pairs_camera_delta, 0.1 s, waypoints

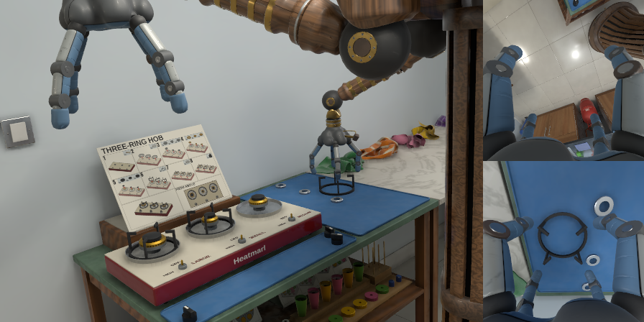R 387 33 1975, 10 97 24, -99 7 12, 155, tips 0 -87 179, 87 -1 179, 0 88 179, -88 0 179. L -181 -87 720, 10 96 25, 51 -26 82, 195, tips 0 110 179, 110 0 179, 0 -110 179, -110 0 179. Base. Camera 661, -10 -96 -25

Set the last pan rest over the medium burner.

R: position x=+3 y=+1 z=+3 rotation rx=+0.6 ry=+0.0 rz=-0.2 grip=+1 thumb thumb_x=+0 thumb_y=+0 thumb_z=+0 index index_x=+0 index_y=+0 index_z=+1 middle middle_x=+0 middle_y=+0 middle_z=+1 ring ring_x=+0 ring_y=+0 ring_z=-1 | L: position x=-1 y=+0 z=-1 rotation rx=-0.2 ry=-0.1 rz=-0.1 | base forward=+0 left=+0 turn_left=+0.0
